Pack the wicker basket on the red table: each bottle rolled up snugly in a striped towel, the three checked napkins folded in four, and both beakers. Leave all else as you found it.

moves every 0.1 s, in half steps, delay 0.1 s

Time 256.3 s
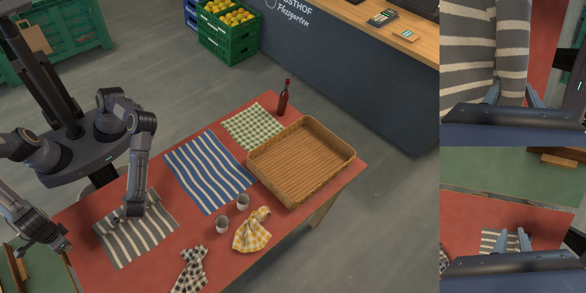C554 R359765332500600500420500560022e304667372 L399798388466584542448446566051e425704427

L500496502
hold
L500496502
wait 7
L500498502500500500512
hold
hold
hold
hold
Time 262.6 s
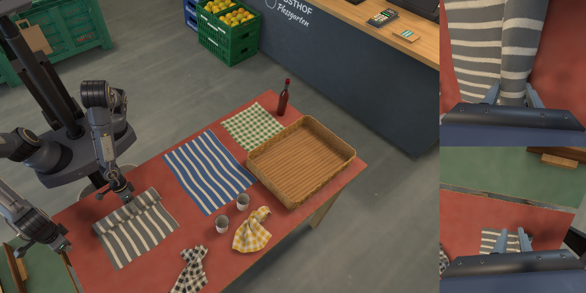C554 R359765332500600500420500560022e304667372 L400799387517597481440525576051e400673434

L502494498522500519500
L500494498522500519500
L498488500522500519500
L500490500522500519500
L502494498522500519500
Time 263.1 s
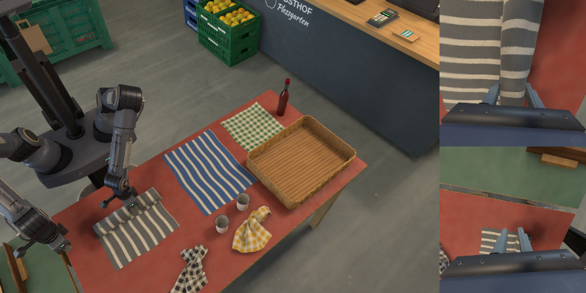C554 R359765332500600500420500560022e304667372 L401798386497600504438495578051e419683436

L502496498522500517500
L500496500522500517500
L500498500524500519500
L502498500524500519500
L502498498524500519500
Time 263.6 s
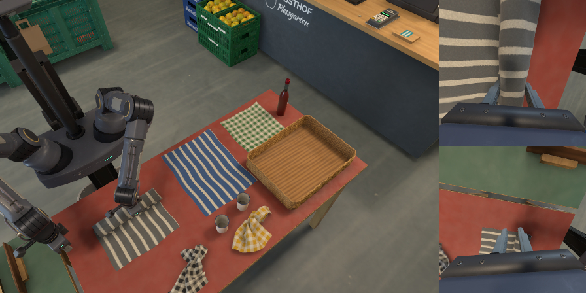C554 R359765332500600500420500560022e304667372 L401798385479594527442466574051e425696431

L500498498522500517500
L500498500520500516500
L502498500517500514500
L502498502513500510500
hold
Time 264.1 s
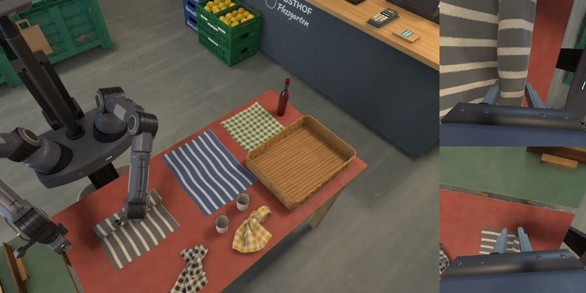C554 R359765332500600500420500560022e304667372 L402798384466584542448446566051e426707426

hold
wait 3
L498498502500500500513
hold
L500498502
hold
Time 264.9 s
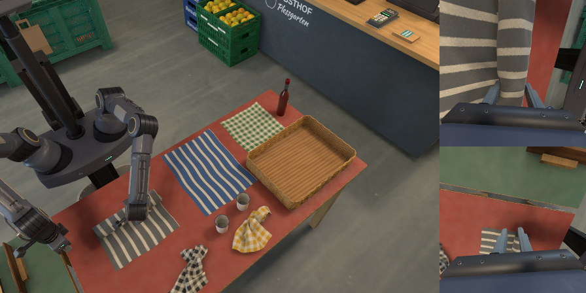C554 R359765332500600500420500560022e304667372 L402798385466584543448446566061e426707426

L500500502500500498500
L500502502493500493500
L500502500485500488500
L502500500478500483500
L502502500474500479500
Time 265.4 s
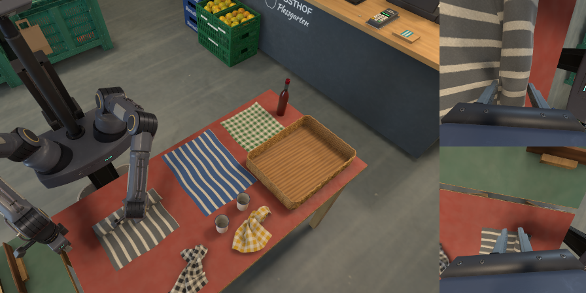C554 R359765332500600500420500560022e304667372 L401799384472589537445454570064e426701429

L502502500472500477500
L502502498470500477500
L502500500470500477500
L502500500470500477500
L502500498470502477500
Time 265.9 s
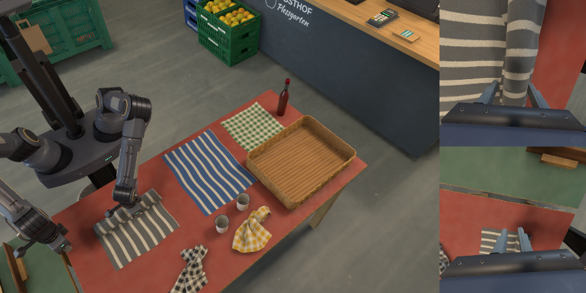C554 R359765332500600500420500560022e304667372 L402799384493599511439487578064e420687434

L502500498470502479500
L502500498470500479500
L502500498470500477500
L500500500470500477500
L500498500472500479500e382470477
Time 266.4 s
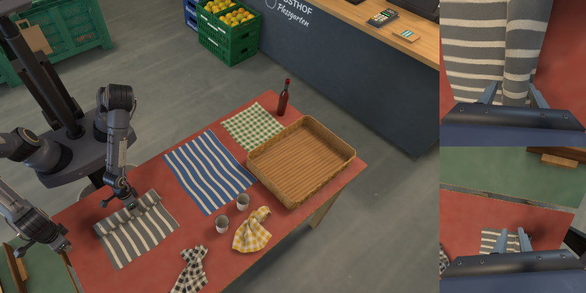C554 R359765332500600500420500560022e304667372 L403800383512598486440518578064e408677434

L502500500478500483500
L504504504485500488500e394498478
L503504508491498487500e459504489
L502498502487498488500e522506498
L504496496483500488500
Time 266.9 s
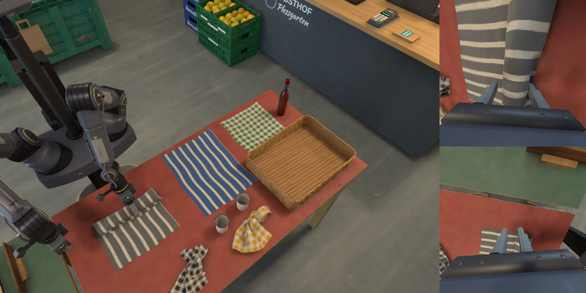C554 R359765332500600500420500560022e304668372 L402800384526592470444539573064e383673429

L503496494483500488500
L501498494487500492500
hold
hold
hold
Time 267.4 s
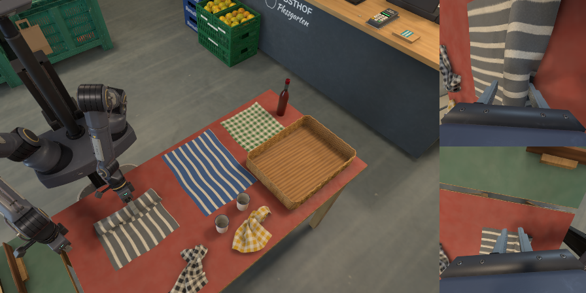C554 R359765332500600500420500560022e304667372 L403799384531586460448551568063e391674430

hold
L500502498498500500460
L500502498498500500460
L500502498498500498460
hold
L502500498498500500460
L502500500500500500490
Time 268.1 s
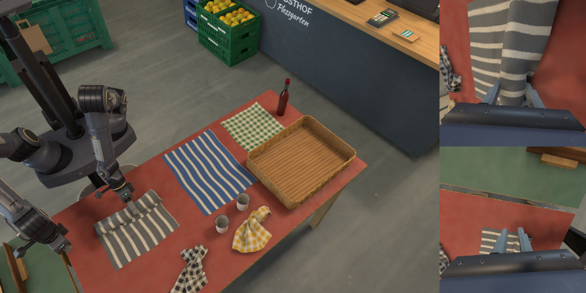C554 R359765332500600500420500560022e304667372 L403799383532586460448551568052e391674429

L500500500500498500490
L500500500500498500490
hold
hold
hold
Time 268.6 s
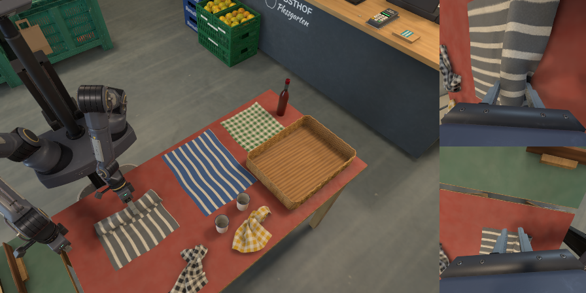C554 R359765332500600500420500560022e304667372 L403799383532586460447551568052e391674429

hold
L502498502504500504500
L502498504509500507500e473492503
L501498506513500510500e438490497
L500494500511500509500e444492498
L500492496509500509500e513496508
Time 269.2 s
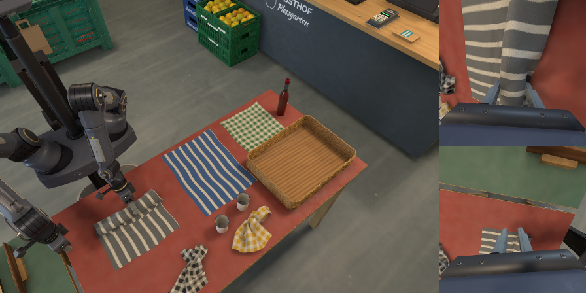C554 R359765332500600500420500560022e304667372 L403799383526591468444541572051e382672429

L500494500513500512500e591502518
L502496504519500514500
L499498506522500517500
L497498506522500519500
L495498508522500519500
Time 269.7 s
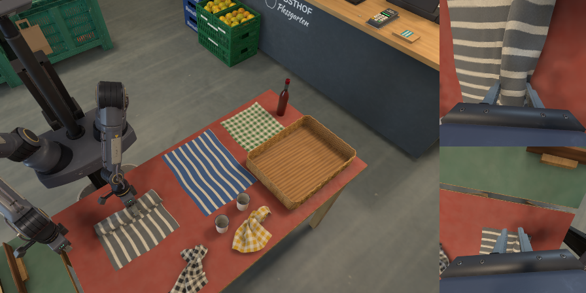C554 R359765332500600500420500560022e304667372 L403798383512598485440520577050e409676435

L495498506522502519500
L497498506522502517500
L498498504520500516500
L498498504520500516500
L497496506522500517500
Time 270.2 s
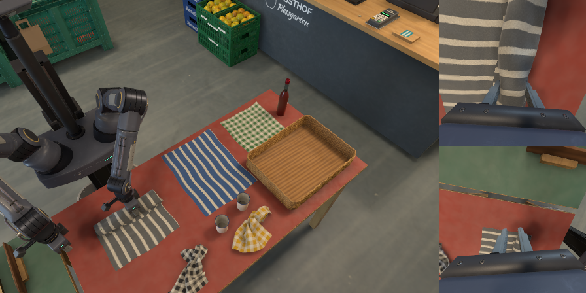C554 R359765332500600500420500560022e304667372 L402798384497600505439494579051e420684436

L495496506522500519500
L495498506520500518500
L497500506522500517500
L497502506522500517500
L498502504522500517500
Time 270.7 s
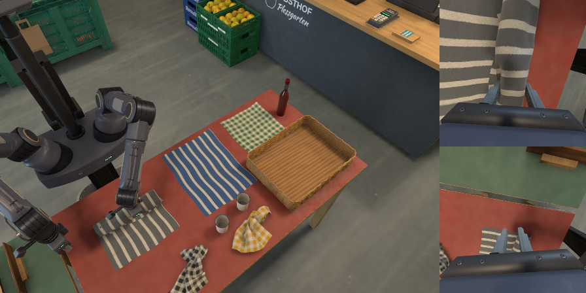C554 R359765332500600500420500560022e304667372 L401798385478594528443465574051e426697431

L497502506522500517500
L497502506522500517500
L497502506522500517500
L497502506521500514500
L497502506515500512500
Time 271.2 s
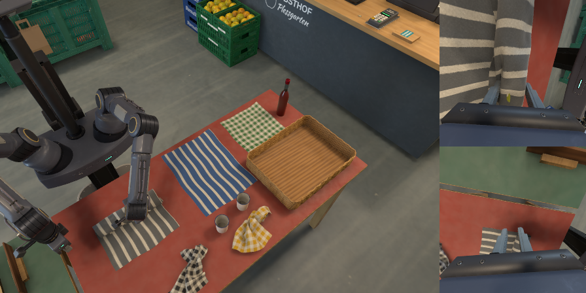C554 R359765332500600500420500560022e304667372 L401798385464581546451441564051e426709425

L497502506509500507500
hold
hold
L500500504500500500515
L497500506
L497498506
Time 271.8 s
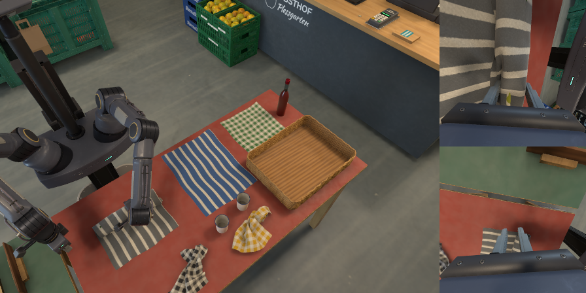C554 R359765332500600500420500560022e304667372 L401798386461578550453437562051e426712424

L497494506500500498500
L500488502
L505480494
L509476489
L512476487
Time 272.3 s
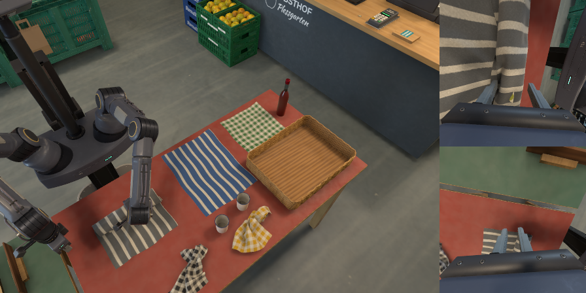C554 R359765332500600500420500560022e304667372 L402794385462578550452437562066e425711424

L512476487
L509476489498500500500
L509480495491500495500
L508486503485500488500
L507490509480500484500
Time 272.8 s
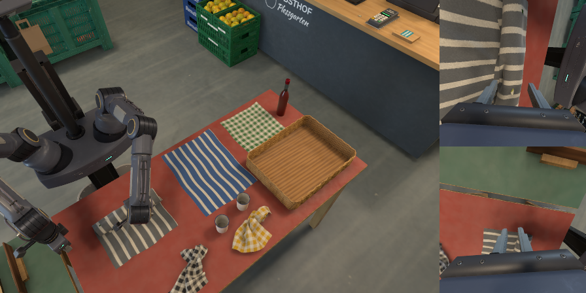C554 R359765332500600500420500560022e304667372 L404789382465582545450443565066e425705426

L505494511474500479500
L505494513472500479500
L505494513472500479500
L507494511472500479500
L507492511472500479500
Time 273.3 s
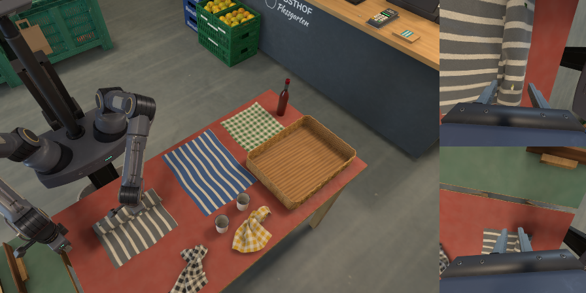C554 R359765332500600500420500560022e304667372 L406788385483596522441472576066e425688437

L507492511472500477500
L505492511474500479500
L503492508480500484500
L503494506485500488500
L502496504
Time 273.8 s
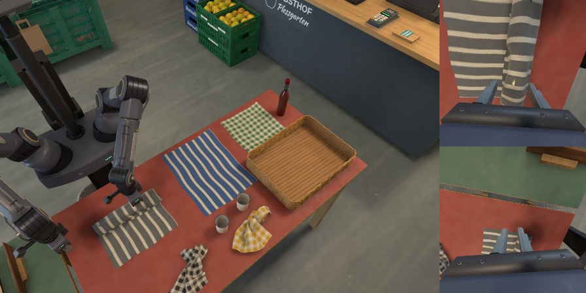C554 R359765332500600500420500560022e304667372 L407786387500600501439499579066e421677444

hold
hold
L498498502500492500512
L498500504498484500500e502502500
L497500506498478500500
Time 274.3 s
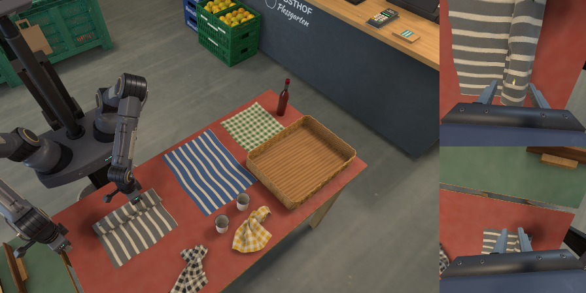C554 R359765332500600500420500560022e304667372 L407786387500600500436500576066e420676445

L497500506500470500500
L495500506500468500500
L495500506500466500500
L497500506500466500500
L495502506500468500500
